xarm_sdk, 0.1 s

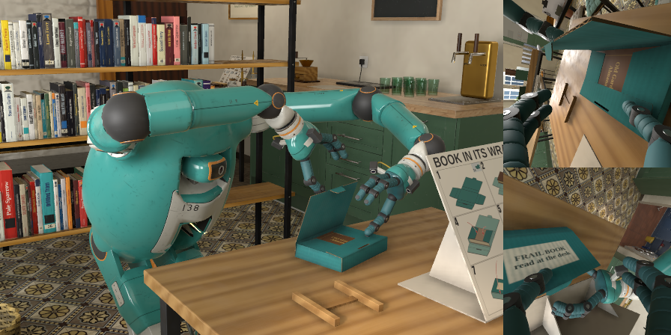R 496 64 990, 22 66 -72, -22 75 63, 95, tips 0 -56 145, 12 56 147, -12 56 147. L 589 78 912, -12 -85 -52, -19 53 -82, 96, tips 0 57 146, 12 -56 147, -12 -56 147. Base. Camera 1266 -992 1308, -67 70 -23, 72 70 1
right.set_servo_cartesian([496.0, 64.5, 989.7, 138.8, 18.0, -179.1])
right.set_gripper_position(639)
right.move_thumb(0.0, -56.2, 145.5)
right.move_index(11.5, 55.7, 146.7)
right.move_middle(-11.5, 55.6, 146.8)
left.set_servo_cartesian([589.3, 77.5, 912.3, -122.0, -13.3, 179.9])
left.set_gripper_position(646)
left.move_thumb(0.0, 57.1, 145.7)
left.move_index(11.5, -55.7, 147.0)
left.move_middle(-11.5, -56.0, 147.1)
base.move(0.0, 0.0, 0.0)

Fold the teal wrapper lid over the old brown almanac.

right.set_servo_cartesian([519.5, 60.1, 976.2, 135.8, 20.4, -178.8])
right.set_gripper_position(649)
right.move_thumb(0.0, -56.8, 145.3)
right.move_index(11.5, 56.2, 146.7)
right.move_middle(-11.5, 55.3, 146.7)
left.set_servo_cartesian([589.3, 77.4, 910.2, -121.9, -13.4, 179.8])
left.set_gripper_position(687)
left.move_thumb(0.0, 63.1, 144.3)
left.move_index(11.5, -56.0, 147.0)
left.move_middle(-11.5, -55.6, 147.2)
base.move(0.1, -0.1, 0.0)
